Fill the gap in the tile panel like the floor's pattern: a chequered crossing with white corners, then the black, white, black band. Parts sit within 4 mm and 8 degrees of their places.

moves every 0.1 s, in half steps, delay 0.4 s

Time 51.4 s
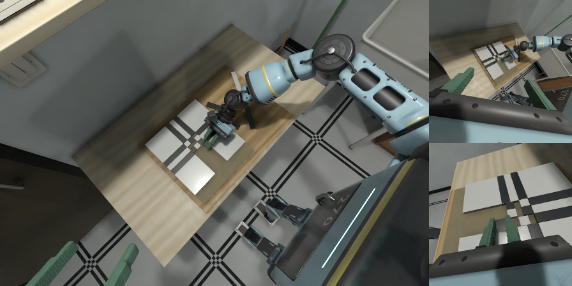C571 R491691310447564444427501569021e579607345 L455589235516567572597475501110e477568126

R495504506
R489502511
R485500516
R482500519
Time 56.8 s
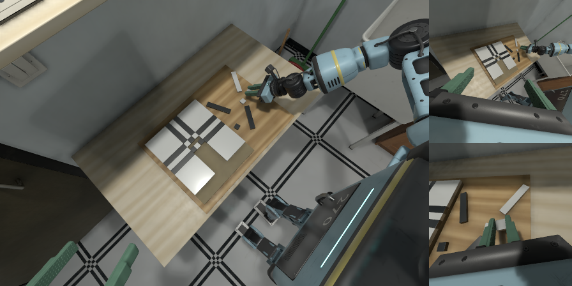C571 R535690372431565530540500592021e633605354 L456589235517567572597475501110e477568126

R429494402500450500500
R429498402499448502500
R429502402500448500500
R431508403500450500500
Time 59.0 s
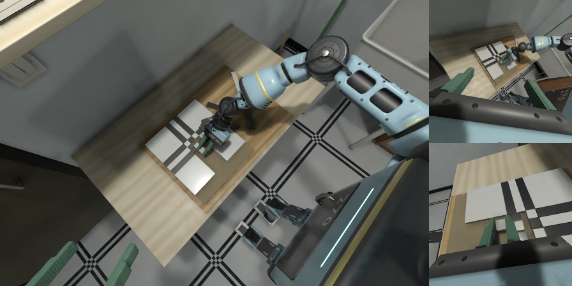C571 R487690304448565444427501568021e575605343 L455589235517567572597475501110e477568126

R497518498
R496516499
R489510504
R485504509e487502487
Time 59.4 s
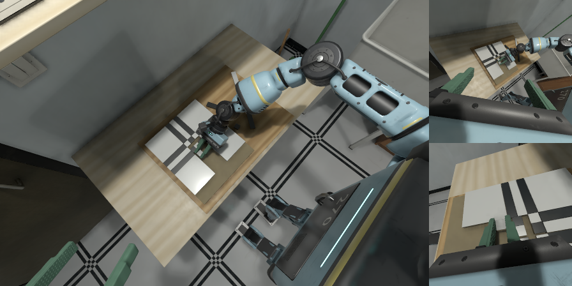C571 R484692301448565444427501568021e572607341 L455589235517567572597475501110e477568126

R487500510
R491500508
hold
R499500502500500500510
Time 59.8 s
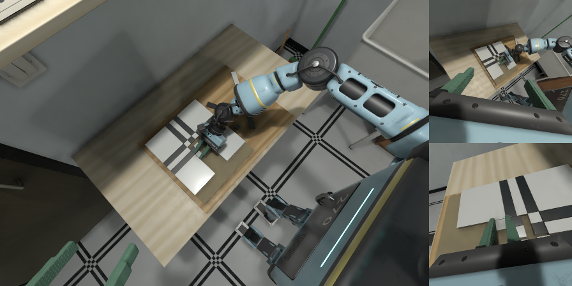C571 R482695301448565444427501568021e571610339 L455589235517567572597475501110e477568126

R499498502500500500506
R500500500
hold
R500498500
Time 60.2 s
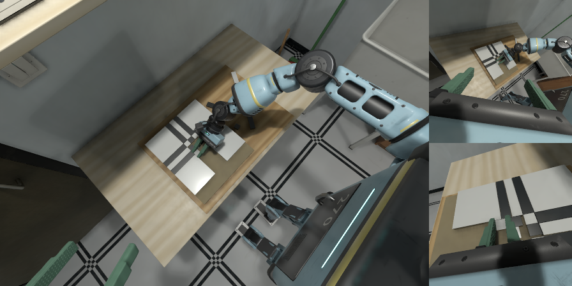C571 R481695303448565444427501568021e569611338 L455589235517567572597475501110e477568126

R502484501
R509470505500500500509
R531468522500496500500
R556472541500492500500
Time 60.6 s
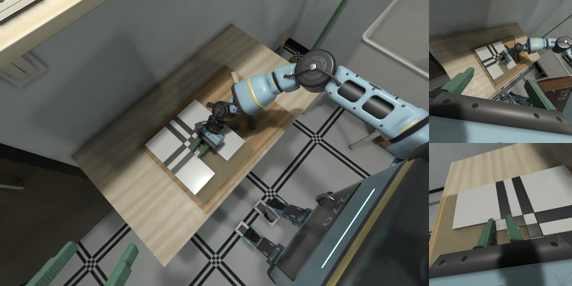C571 R481695303448565444427501568027e569611338 L455589235517567572597475501110e477568126

R577476557501490498500
R586480565501488498500
R592488567500488500500
R592500567500488500500e581506533
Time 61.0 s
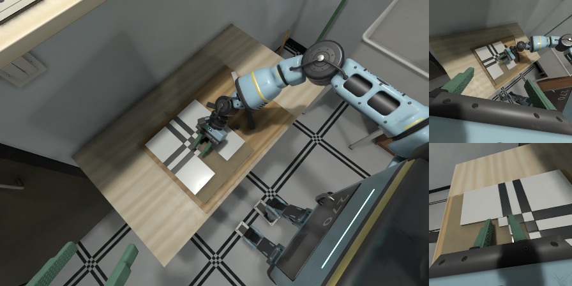C571 R485690306449565443426501567036e572606340 L455589235517567572597475501110e477568126

R588508563501488498500e574518525
R582514561500488497500e561516517
R569514551500490500500
R553516539500492500500
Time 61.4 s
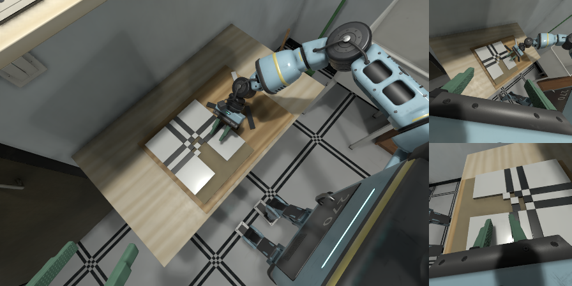C571 R504686320454565440421501561036e587601349 L455589235517567572597475501110e477568126

R538512527e528516504
R526508518500496500500e522514502
R513504510500498500500e510508500
hold
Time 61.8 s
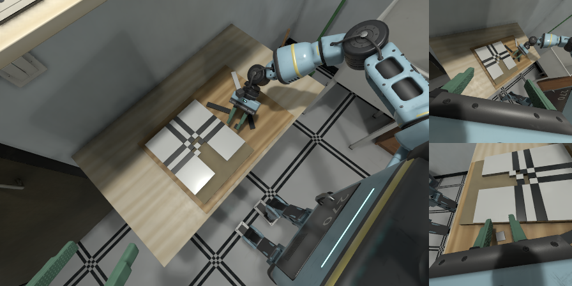C571 R520689332459566436416501554036e601605353 L455589235517567572597475501110e477568126

R500500500
R500500500
hold
hold
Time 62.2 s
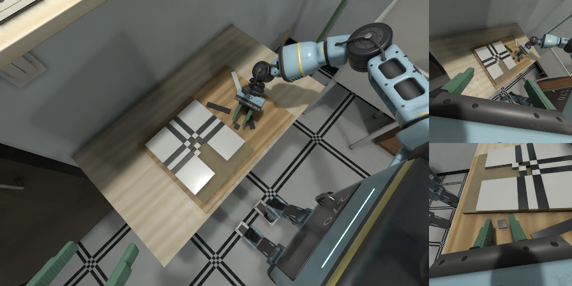C571 R525690335461566436415501553036e606607354 L456589235517567572597475501110e477568126

R496514495
R493530489500498500500
R494536488
R495530491
R496520495
R497510498501500498478
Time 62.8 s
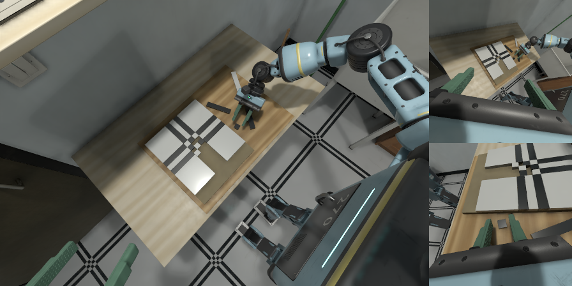C571 R525692335461566435415501552036e604609353 L455589235516567572597475501110e477568126

hold
R501502498500500500500
hold
R503498500
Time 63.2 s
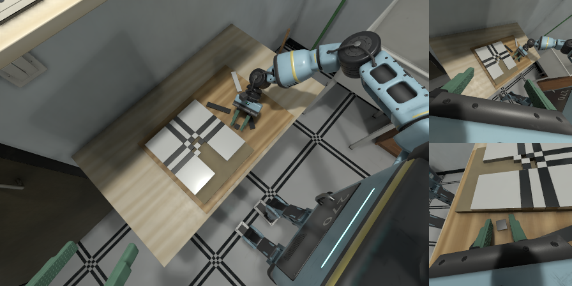C571 R524697333462566435414501552036e603612353 L455589235517567572597475501110e477568126

R500484500500500500492
R497466498
R480450487500504500500
R462448471498506499500
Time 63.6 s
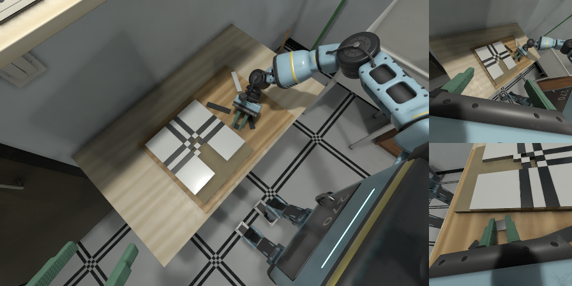C571 R523698333462566435414501552021e602613353 L455589235517567572597475501110e477568126

R434462451500512500500e462472496
R414482435500516500500e441484487
R407500430500516500500e431498482
R412508434500516500500
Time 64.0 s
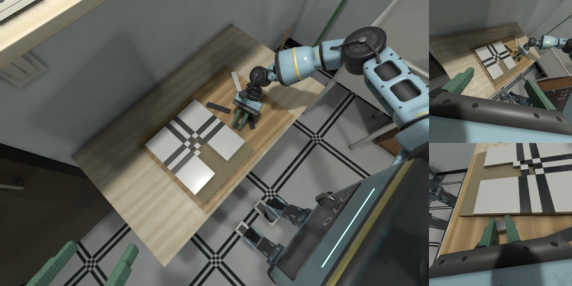C571 R521690331460566436415501553021e603607354 L456589235517567572597475501110e477568126

R425514444500514500500
R439510458500512503500
R459510471502508501500
R475508480500506500500
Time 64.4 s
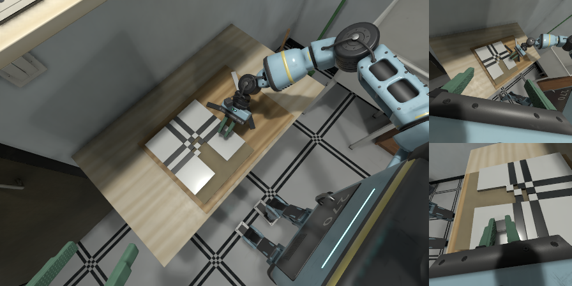C571 R505687319455566440421501561021e593605351 L455589235516567572597475501110e477568126

R487504490
R495502496
hold
hold
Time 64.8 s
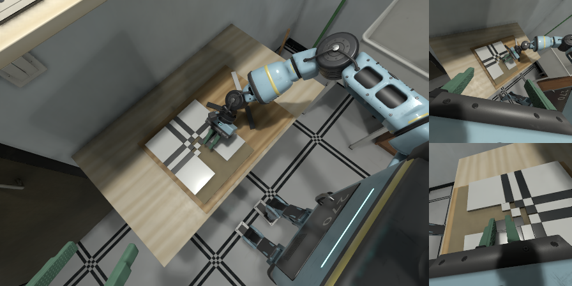C571 R492689309450566444426501568021e581607346 L455589235516567572597475501110e477568126

hold
hold
R500500500
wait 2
R490504490
R482510481
R484516482
R492516491
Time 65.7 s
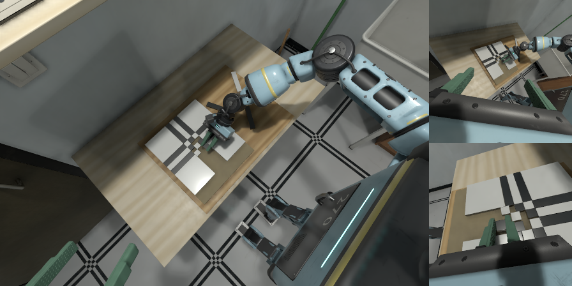C571 R490690308449566445427501568021e580608345 L455589235517567572597475501110e477568126

R497516498
R497516500
R491510505
R485504509
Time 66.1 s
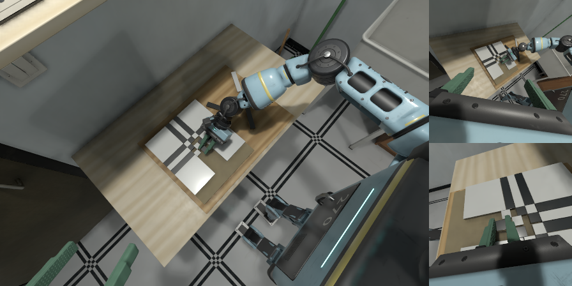C571 R488692305449566445427501568021e577609344 L455589235517567572597475501110e477568126

R485502509
R491502505
hold
R498502503502502501510
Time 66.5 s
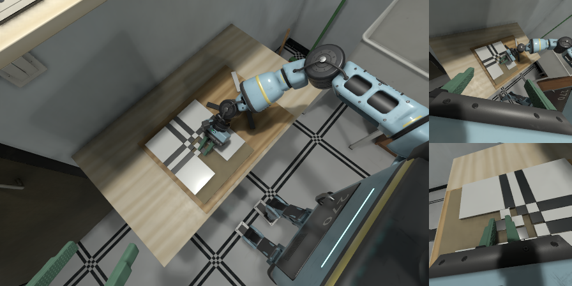C571 R487695305449566445427501568021e576612342 L455589235517567572597475501110e477568126

R498502503500500500506
R499500502500500500500
hold
R500496500
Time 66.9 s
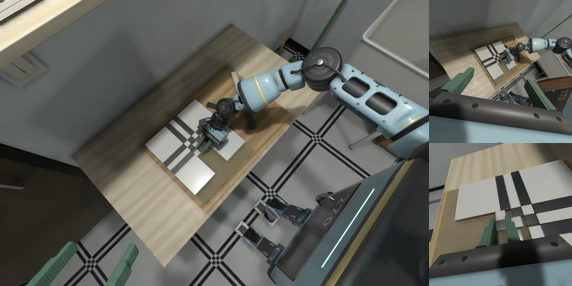C571 R485695306449566444427501568021e575613341 L456589235516567572597475501110e477568126

R503484502500502500500
R507470508500506500509
R522470527500522500500
R540476549500538500500
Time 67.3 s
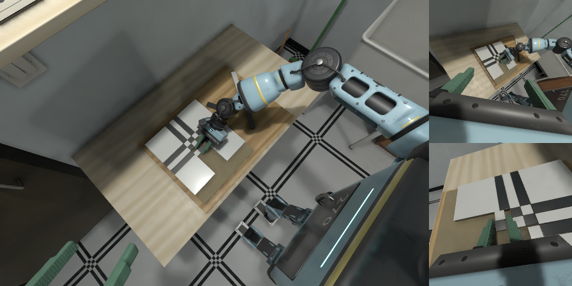C571 R484695306449566445427501568027e575613341 L455589235517567572597475501110e477568126

R554478565500548500500
R556478569500552500500
R556482569500554500500
R554486570500554500500
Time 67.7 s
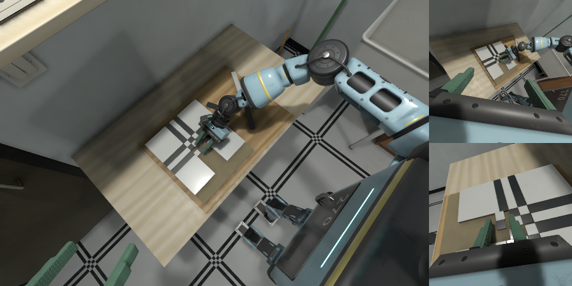C571 R488690310443566451436501576036e582606347 L455589235517567572597475501110e477568126

R554492570500554500500e553476513
R556498571500554500500e554490512
R559504571500554500500e554504512
R557506570502554501500e558520510
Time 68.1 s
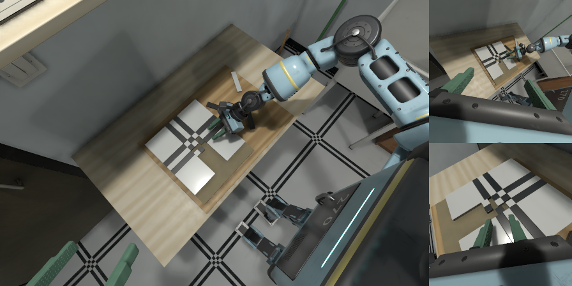C571 R498686323430566474465500594036e593597351 L456589235517567572597475501110e477568126

R557510570500554500500e561536509
R556510571500554500500e560544504
R558520568500554500500e554552502
R554514567502552501500e542540498
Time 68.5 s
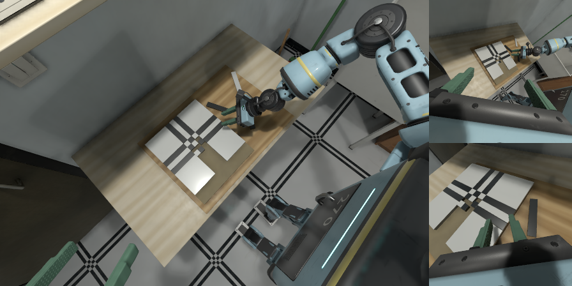C571 R510684339425566504505500600036e604594354 L455589235517567572597475501110e477568126

R551518558500546500500
R540510549502538501500
R530512536500528500500
R519508525500518500500
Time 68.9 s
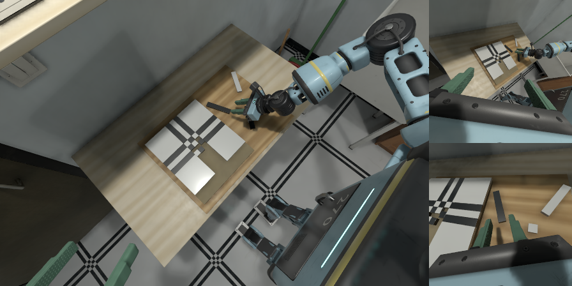C571 R524688356434566536549500587036e619606355 L455589235516567572597475501110e477568126

R509504512
R503502502500502500500
hold
hold
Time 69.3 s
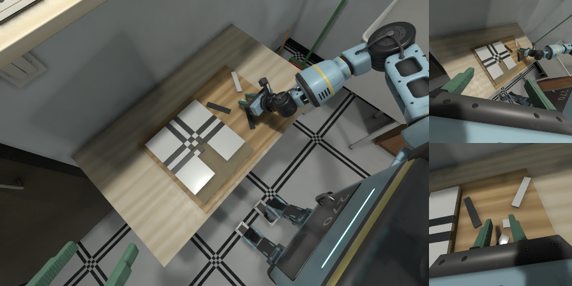C571 R532690365445566551568500573036e621608355 L455589235517567572597475501110e477568126

hold
R495512504500502500500
R492524507
R492532507
R494530508
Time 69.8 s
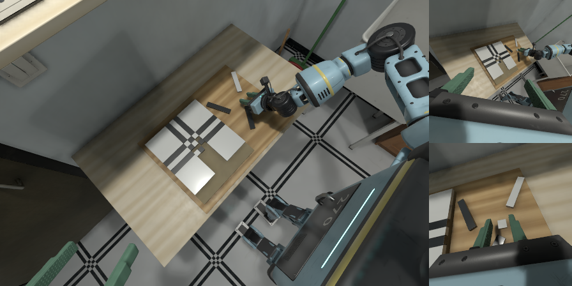C571 R533691366447566553571500571036e621608355 L455589235517567572597475501110e477568126

R496520505
R499510502502500501478
hold
R500502500
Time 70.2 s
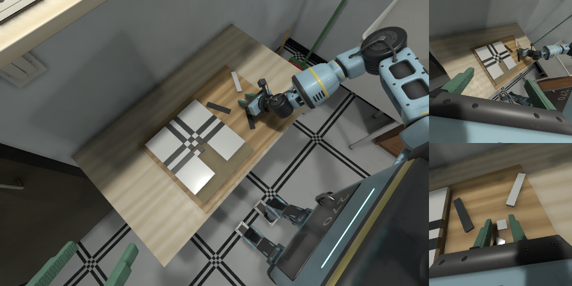C571 R531696367447566554571500570036e619611355 L455589235517567572597475501110e477568126

hold
R500498500
R498484499500498500492
R496468495500496500500
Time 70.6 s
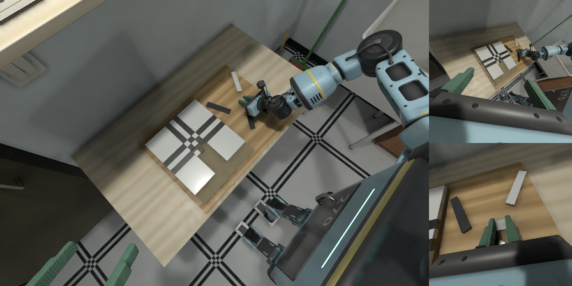C571 R531698368447565554571500570021e618613354 L455589235516567572597475501110e477568126

R486460476500480500500
R472462455500464500500
R461468439500454500500e502468504
R456474433500448500500e492470504
R456480430498444499500
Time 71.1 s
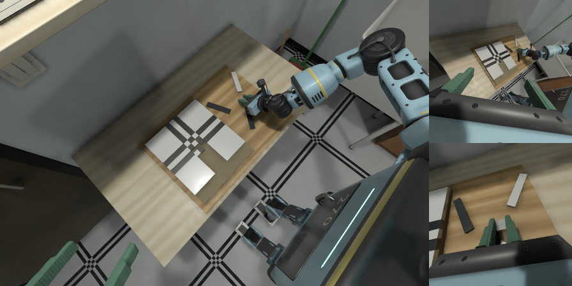C571 R530693367445565552569500572021e620609355 L455589235517567572597475501110e477568126

R458486430498444499500
R457488431499446502500
R460494431499446502500
R458498430500446500500
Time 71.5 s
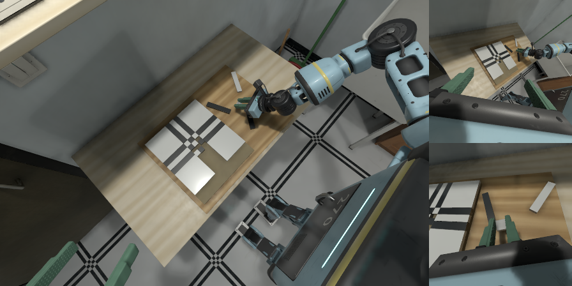C571 R523687355432565534544500590021e619605355 L455589235517567572597475501110e477568126

R458502430500446500500
R458504430500446500500
R460508431500446500500
R460510431500446500500
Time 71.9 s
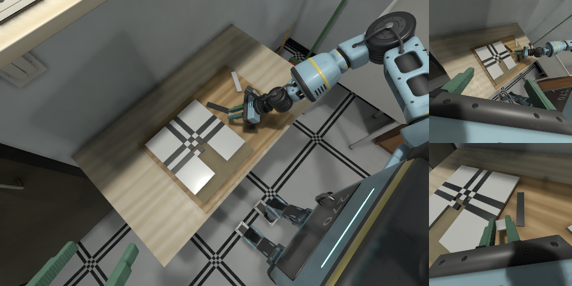C571 R513685338424565499499501600021e611600355 L455589235516567572597475501110e477568126

R462514432500448500500
R467514439500452500500
R472512448500458500500
R478508463500470500500
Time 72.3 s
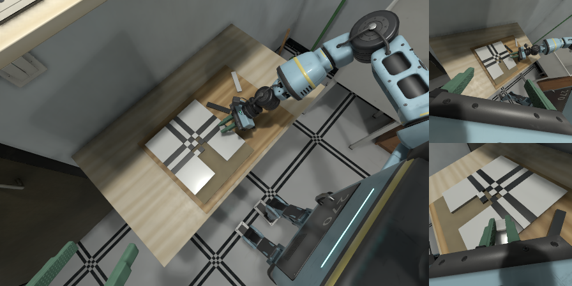C571 R505686325429565473465501594021e601599354 L455589235516567572597475501110e477568126

R486506476500482500500
R494502488500492500500
hold
R500500500500500500500
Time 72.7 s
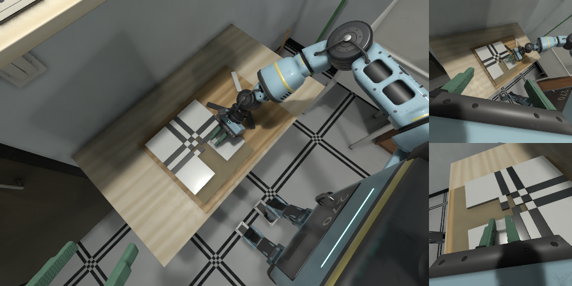C571 R498689311445565448431501573021e585602348 L455589235516567572597475501110e477568126

hold
hold
hold
hold
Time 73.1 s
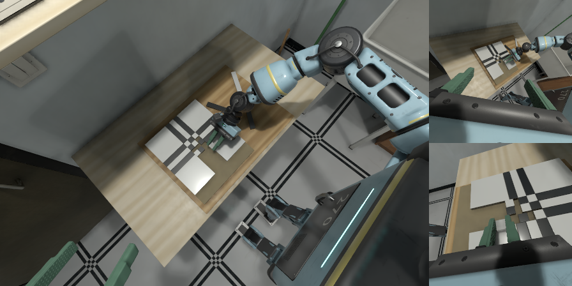C571 R497690309448565445427501569021e583603347 L455589235516567572597475501110e477568126

R490506487
R483512476
R486516482500498500500
R496516495
R502516501
R502514504
